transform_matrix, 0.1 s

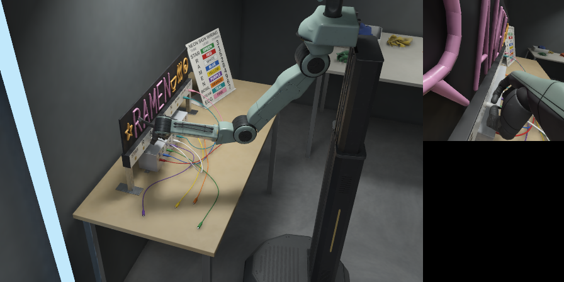R 744 -33 1009, 43 -14 -89, -25 -97 3, 0, tips 21 43 128, 27 67 132, 8 54 76, -14 52 68. Base. Camera 230 1709 2305, 11 -80 -59, -99 -14 0
matrix: 0.867 -0.249 0.431 0.744 -0.208 -0.968 -0.140 -0.033 0.452 0.032 -0.891 1.009; gripper: 0.000; thumb: 0.021 0.043 0.128; index: 0.027 0.067 0.132; middle: 0.008 0.054 0.076; ring: -0.014 0.052 0.068
base: 0.000 0.000 0.000

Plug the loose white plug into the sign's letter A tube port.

matrix: 0.867 -0.247 0.434 0.746 -0.206 -0.969 -0.139 -0.032 0.454 0.031 -0.890 1.010; thumb: 0.025 0.059 0.120; index: 0.028 0.049 0.120; middle: 0.008 0.054 0.077; ring: -0.014 0.051 0.069
